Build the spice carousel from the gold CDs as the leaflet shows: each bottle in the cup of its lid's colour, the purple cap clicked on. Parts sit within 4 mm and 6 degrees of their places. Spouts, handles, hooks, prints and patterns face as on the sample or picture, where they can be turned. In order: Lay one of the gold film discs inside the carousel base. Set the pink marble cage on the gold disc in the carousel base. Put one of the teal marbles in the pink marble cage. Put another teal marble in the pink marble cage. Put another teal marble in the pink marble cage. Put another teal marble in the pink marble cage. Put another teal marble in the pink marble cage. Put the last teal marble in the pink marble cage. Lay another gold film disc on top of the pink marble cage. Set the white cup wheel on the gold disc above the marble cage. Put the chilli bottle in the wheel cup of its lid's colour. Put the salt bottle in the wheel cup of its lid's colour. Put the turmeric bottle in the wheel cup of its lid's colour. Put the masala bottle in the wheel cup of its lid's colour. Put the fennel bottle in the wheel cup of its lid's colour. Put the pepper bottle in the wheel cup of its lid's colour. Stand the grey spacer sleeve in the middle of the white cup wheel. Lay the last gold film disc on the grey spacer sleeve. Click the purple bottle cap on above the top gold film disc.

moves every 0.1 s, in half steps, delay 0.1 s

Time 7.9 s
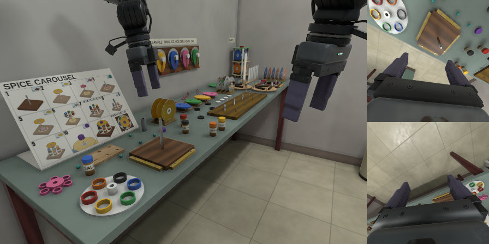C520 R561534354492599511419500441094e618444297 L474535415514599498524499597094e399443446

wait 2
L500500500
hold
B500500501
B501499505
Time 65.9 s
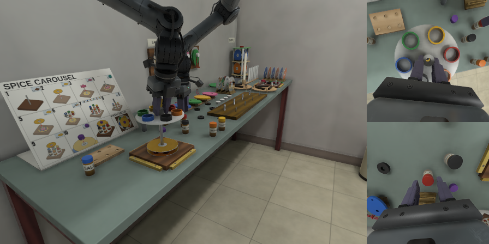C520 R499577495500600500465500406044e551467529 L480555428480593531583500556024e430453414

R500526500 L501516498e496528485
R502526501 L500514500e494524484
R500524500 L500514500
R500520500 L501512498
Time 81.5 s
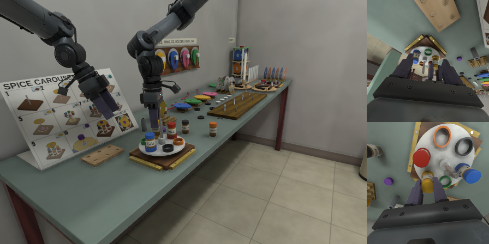C520 R473572441500600500491500400028e499473504 L441554425545589504491500600070e404463355

hold
hold
R500508500
R500516500500500500512
hold
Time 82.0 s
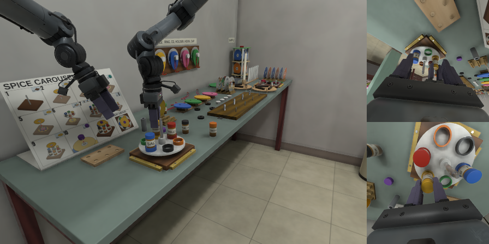C520 R473573442500600500491500400028e500473504 L441554425545589504491500600070e404463355

hold
R500500500
R500498500
R500484500
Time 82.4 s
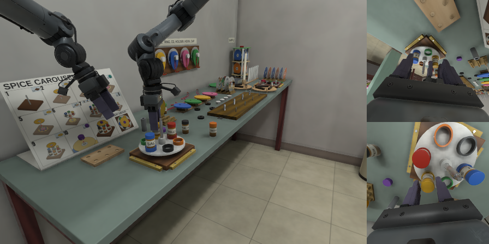C520 R473575442500600500491500400040e500474503 L441554425545589504491500600070e404463355

R502466501
R509456504500496500500
R522454510500492500504
R553472523501490498500e523480535
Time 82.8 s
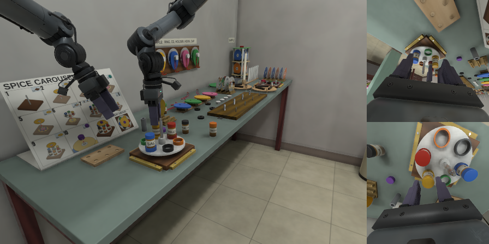C520 R474568442500600500492500400040e500471505 L441554425545589504491500600070e403463355

R583492535501488498500e545488546
R598506540500488500500e565496553
R601514539498492499500e575500551
R598518540498492499500e581500548
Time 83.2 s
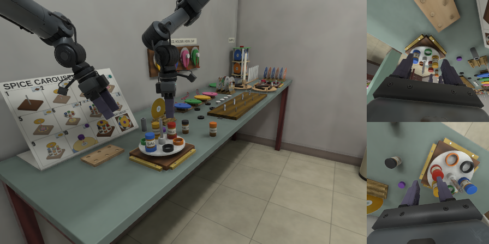C520 R490565449500600500501500400044e509468515 L441554425545589504491500600070e404463355

R598518540500490500500e588498544
R598518540500490500500e596494541
R596522539500492500500e606490537
R590526539500490500500e626496529
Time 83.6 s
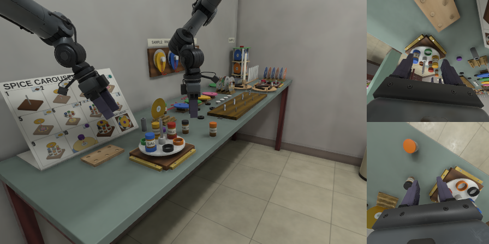C520 R512569458500600500508500400044e528468525 L441554425545589504491500600070e403463355

R581530534500488500500e631498518
R558530523500490500500e599502505
R531526515500492500500 L498500499
R510516507
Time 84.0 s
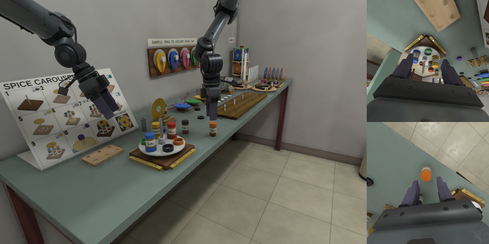C520 R529575465501600500515500401044e554467529 L441554425545589504491500600070e404463355

hold
hold
hold
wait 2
R498510499
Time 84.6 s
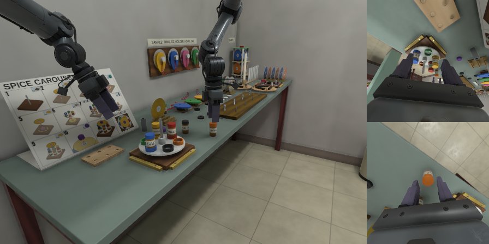C520 R530577466501600500517500401044e556467529 L440554425545589504491500600070e404463355

R496522498501498503500
R498526499
R500526500e508516493
R500524500e511518492
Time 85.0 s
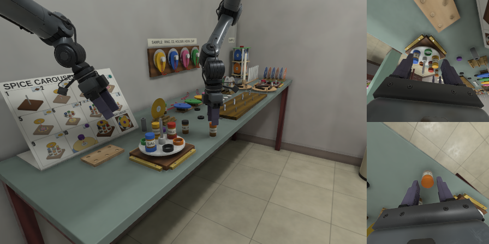C520 R530581466500600500518500402044e555469528 L440554425545589504491500600070e404463355

R500520500e511514492 L500500500
R499512502
hold
hold
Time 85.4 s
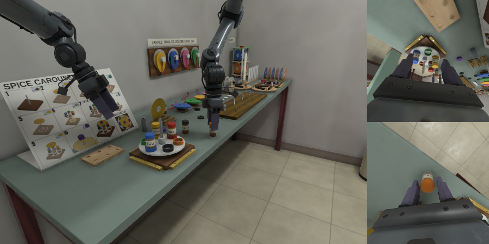C520 R530585466499600500518500402044e557472527 L440554425545589504491500600070e404463355

R501500498500500500460
R500500500500500500460
R500500500500500500460
hold
hold
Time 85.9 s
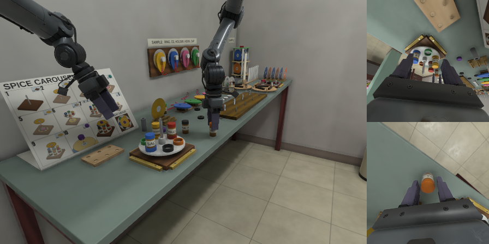C520 R530585466499600500518500402041e557472527 L440554425545589504491500600070e404463355

R500500500500500500466
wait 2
R500498500
R497486496
R490474489
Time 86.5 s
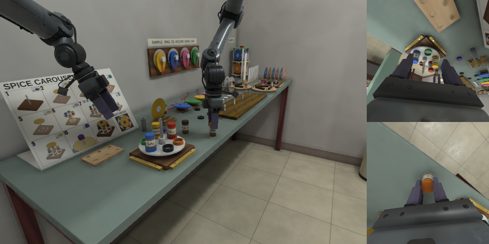C520 R530585466499600500518500402028e557472527 L440554425545589504491500600070e404463355

R472472471
R453472451
R442470437e414540472
R437470432e401542462
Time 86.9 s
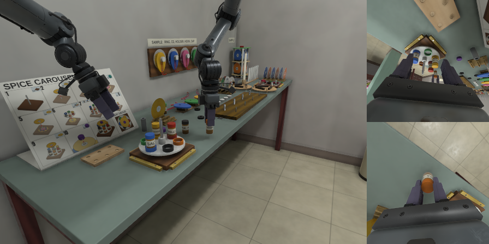C520 R524579460499600500518500402028e551475525 L441554425545589504491500600070e404463355

R434470433e399542452
R437470432499502497500e395534446
R437470432e375510442
R437472432e361484438
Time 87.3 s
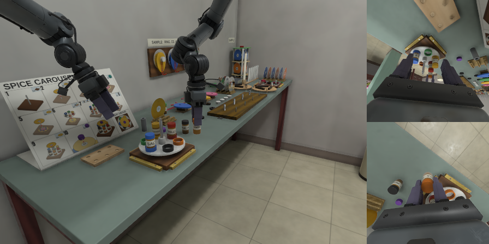C520 R510572444500600499517500402028e529483515 L441554425545589504491500600070e404463355

R439480438e371470436
R447488444e394468439
R464500459e429474453
R480510477e466488473
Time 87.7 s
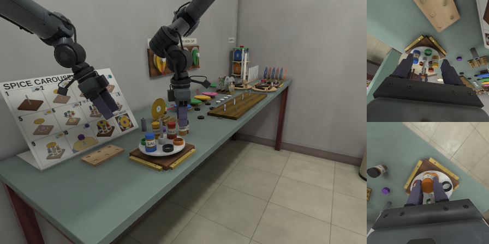C520 R497568430500600500517500401028e502478501 L440554425545589504491500600070e403463355

R491508491e490498489
Re499500497
hold
hold
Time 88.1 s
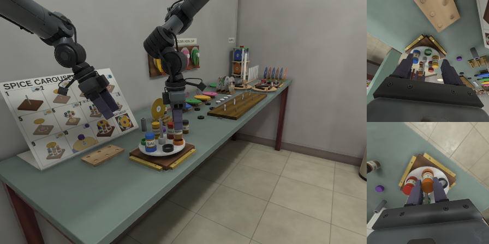C520 R494569427500600500517500401028e497477497 L441554425545589504491500600070e404463355

R500508500
R499514502501500498500
R501514503
R500512500
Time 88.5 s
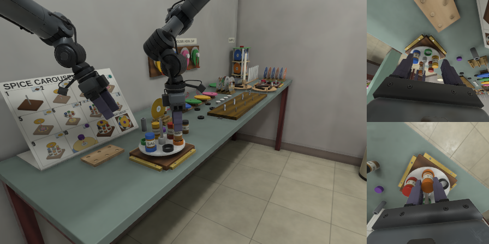C520 R494571427501600500517500401028e498477497 L441554425545589504491500600070e404463355

R500508500
hold
hold
R500508500
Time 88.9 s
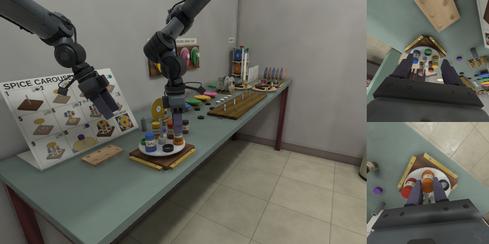C520 R494572427501600500517500401028e498478497 L440554425545589504491500600070e404463355

R500516500502498501512
R502512501
R500504500500500500500
hold
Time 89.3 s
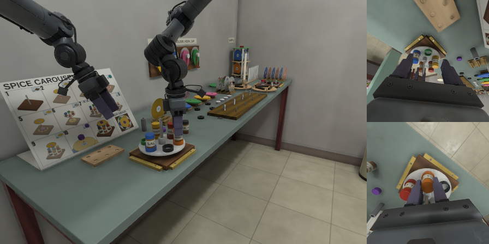C520 R494575427501600501518501402028e498479496 L440554425545589504491500600070e404463355

R500500500
hold
R500498500
R500484500
R500468500
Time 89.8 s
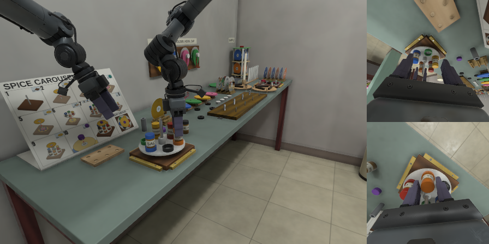C520 R494575427501600501518501402040e499479497 L440554425545589504491500600070e404463355

R499456506
R499450520500498500504e484460519
R501462554500494500500e504448548
R502480585500494500500e537452575
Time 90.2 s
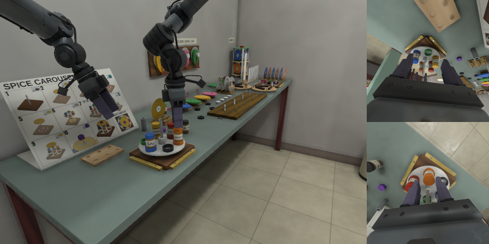C520 R494566429501600501518500402040e496474499 L441554425545589504491500600070e404463355

R503492601500494500500e560458584
R502498603e570458580
R500500602500496500500
R499502604500494500500
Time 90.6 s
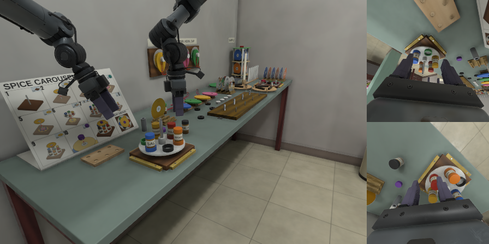C520 R494563450500600501522500403044e508464516 L441554425545589504491500600070e404463355

R497504603500494500500
R493504603500494500500
R489504603500494500500e560464533
R487504602500494500500e552464527
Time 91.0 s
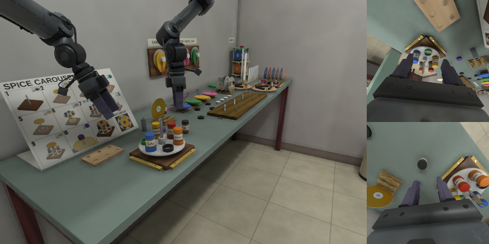C520 R494563473501600500527500404044e525456528 L441554425545589504491500600070e404463355

R483504601500494500500e543470521
R480502601500494500500e535476515
R477502600500496500500e526480510
R473504598500496500500e514482507
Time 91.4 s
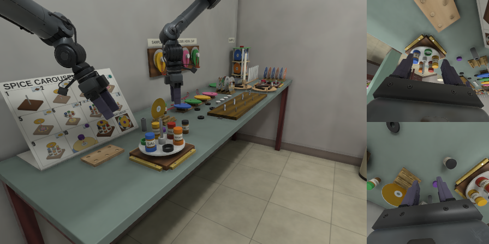C520 R490564496501600500531500405044e534449533 L441554425545589504491500600070e404463355

R469504598500494500500
R467504597500494500500
R465504596502494501500
R462504595502494501500
